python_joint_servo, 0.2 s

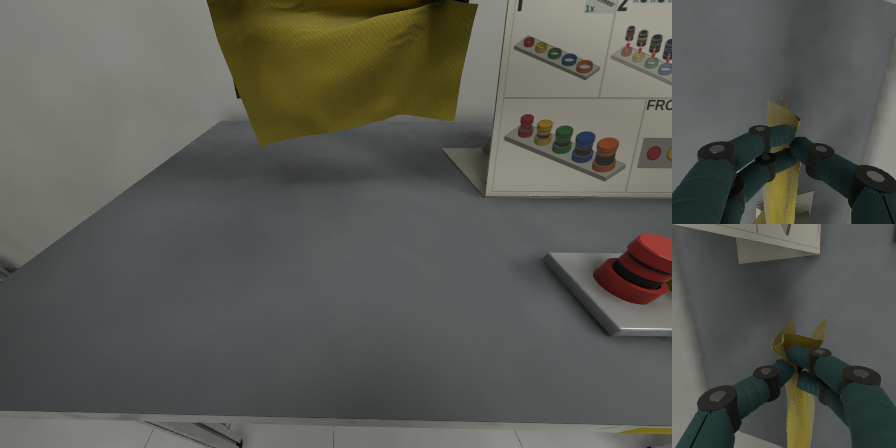R joints 101 55 -59 116 81 -98 -99, 480 -98 235, 35 0 -94, -94 -1 -35, 0, tips 0 0 144, 12 10 147, -12 16 144. L joints 102 56 -59 119 -99 98 85, 466 96 231, 35 0 -94, 94 0 35, 0, tips 0 14 143, 12 1 143, -12 4 144. Torso joints 446. Base. Head 0 40. Camera 190 0 196, 77 0 -64, 0 -100 0
right.servo_j([1.771, 0.963, -1.022, 2.027, 1.411, -1.715, -1.726])
right.gripper.move(0.000)
right.move_thumb(0.000, 0.000, 0.144)
right.move_index(0.012, 0.010, 0.147)
right.move_middle(-0.012, 0.016, 0.144)
left.servo_j([1.778, 0.969, -1.036, 2.078, -1.720, 1.710, 1.477])
left.gripper.move(0.000)
left.move_thumb(0.000, 0.014, 0.143)
left.move_index(0.012, 0.001, 0.143)
left.move_middle(-0.012, 0.004, 0.144)
torso.move(0.446)
base.move(0.000, 0.000, 0.000)
head.move(0.001, 0.699)

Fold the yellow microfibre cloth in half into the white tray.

right.move_thumb(0.000, 0.011, 0.138)
right.move_index(0.012, -0.003, 0.141)
right.move_middle(-0.012, 0.013, 0.143)
left.move_thumb(0.000, 0.008, 0.140)
left.move_index(0.012, 0.003, 0.141)
left.move_middle(-0.012, 0.011, 0.140)
